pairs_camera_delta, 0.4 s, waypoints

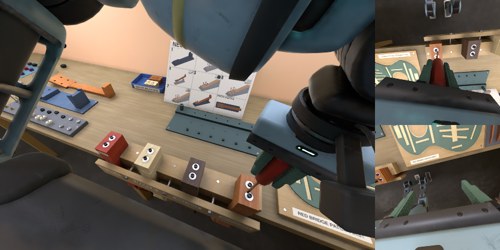R 404 125 83, 0 67 75, 94 25 -23, 110. L 138 84 234, -1 67 74, -79 -46 41, 26. Base. Head 20 48. Camera 448, 0 -67 -74

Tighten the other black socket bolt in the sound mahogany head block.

R: position x=+0 y=+0 z=+0 | L: position x=+0 y=+3 z=+3 rotation rx=+0.0 ry=+0.1 rz=+0.0 grip=-26 | base forward=+0 left=+1 turn_left=+0.0 | head pan=-0.1 tilt=+0.0
